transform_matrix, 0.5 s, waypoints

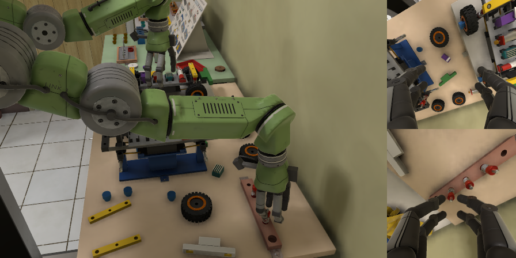R 658 -200 70, 14 -10 -99, 58 81 0, 21, tips 19 -19 147, 18 19 147, -18 19 147, -18 -18 147. L 442 270 211, 0 0 -100, 43 90 0, 100, tips 18 58 147, 18 -58 147, -18 -58 147, -18 58 147. Base. Camera 384 -670 670, 14 80 -58, 99 -17 0
right matrix: -0.800 0.584 0.139 0.658 0.575 0.812 -0.102 -0.200 -0.172 -0.002 -0.985 0.070; gripper: 0.021; thumb: 0.019 -0.019 0.147; index: 0.018 0.019 0.147; middle: -0.018 0.019 0.147; ring: -0.018 -0.018 0.147
left matrix: -0.904 0.428 0.005 0.442 0.428 0.904 -0.001 0.270 -0.005 0.001 -1.000 0.211; gripper: 0.100; thumb: 0.018 0.058 0.147; index: 0.018 -0.058 0.147; middle: -0.018 -0.058 0.147; ring: -0.018 0.058 0.147
base: 0.000 0.000 0.000

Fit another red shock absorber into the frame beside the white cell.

right matrix: -0.800 0.583 0.142 0.659 0.574 0.812 -0.102 -0.199 -0.174 0.000 -0.985 0.059; gripper: 0.008; thumb: 0.019 -0.011 0.147; index: 0.018 0.011 0.147; middle: -0.018 0.012 0.147; ring: -0.018 -0.012 0.147
left matrix: -0.904 0.428 0.004 0.442 0.428 0.904 -0.002 0.270 -0.005 0.000 -1.000 0.211
